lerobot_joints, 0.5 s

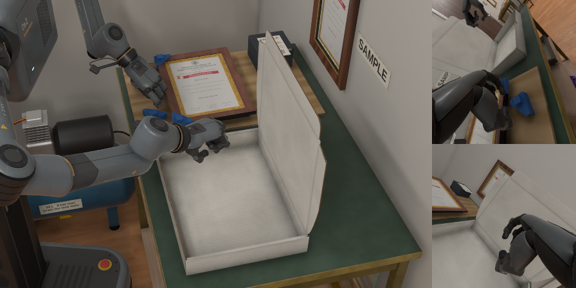R joints 45 76 -78 118 -7 -15 81, 546 -108 1032, 30 25 -92, 70 61 38, 14, tips 18 25 107, 26 67 109, 6 44 74, -13 41 67. L joints -11 84 -55 133 -34 -34 66, 344 220 909, 29 19 -94, -74 66 -10, 15, tips 17 -25 107, 26 -68 109, 6 -44 75, -13 -40 67. Torso joints 779. Camera 652 -1254 2077, -7 74 -67, 100 9 0
{"right_j1.pos": 45.1, "right_j2.pos": 76.5, "right_j3.pos": -77.6, "right_j4.pos": 118.2, "right_j5.pos": -6.7, "right_j6.pos": -14.6, "right_j7.pos": 80.9, "right_grip.pos": 15, "right_thumb_x.pos": 17.5, "right_thumb_y.pos": 25.1, "right_thumb_z.pos": 107.2, "right_index_x.pos": 25.8, "right_index_y.pos": 67.4, "right_index_z.pos": 108.7, "right_middle_x.pos": 5.6, "right_middle_y.pos": 44.0, "right_middle_z.pos": 74.4, "right_ring_x.pos": -13.1, "right_ring_y.pos": 40.6, "right_ring_z.pos": 66.9, "left_j1.pos": -11.4, "left_j2.pos": 83.9, "left_j3.pos": -55.3, "left_j4.pos": 133.1, "left_j5.pos": -34.1, "left_j6.pos": -33.8, "left_j7.pos": 65.9, "left_grip.pos": 15, "left_thumb_x.pos": 16.9, "left_thumb_y.pos": -24.7, "left_thumb_z.pos": 107.4, "left_index_x.pos": 25.8, "left_index_y.pos": -67.6, "left_index_z.pos": 109.2, "left_middle_x.pos": 5.6, "left_middle_y.pos": -43.9, "left_middle_z.pos": 74.9, "left_ring_x.pos": -13.1, "left_ring_y.pos": -40.4, "left_ring_z.pos": 66.5, "t1.pos": 778.8}

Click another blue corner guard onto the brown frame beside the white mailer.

{"right_j1.pos": 45.0, "right_j2.pos": 76.4, "right_j3.pos": -77.5, "right_j4.pos": 118.2, "right_j5.pos": -6.8, "right_j6.pos": -14.5, "right_j7.pos": 80.9, "right_grip.pos": 16, "right_thumb_x.pos": 17.4, "right_thumb_y.pos": 24.9, "right_thumb_z.pos": 107.2, "right_index_x.pos": 25.9, "right_index_y.pos": 66.9, "right_index_z.pos": 108.8, "right_middle_x.pos": 5.6, "right_middle_y.pos": 44.0, "right_middle_z.pos": 75.2, "right_ring_x.pos": -13.0, "right_ring_y.pos": 40.6, "right_ring_z.pos": 67.0, "left_j1.pos": -10.3, "left_j2.pos": 79.9, "left_j3.pos": -57.4, "left_j4.pos": 129.9, "left_j5.pos": -35.1, "left_j6.pos": -33.8, "left_j7.pos": 64.6, "left_grip.pos": 16, "left_thumb_x.pos": 17.0, "left_thumb_y.pos": -24.6, "left_thumb_z.pos": 107.4, "left_index_x.pos": 25.3, "left_index_y.pos": -67.7, "left_index_z.pos": 109.2, "left_middle_x.pos": 5.6, "left_middle_y.pos": -43.9, "left_middle_z.pos": 75.0, "left_ring_x.pos": -13.2, "left_ring_y.pos": -40.5, "left_ring_z.pos": 66.6, "t1.pos": 779.3}
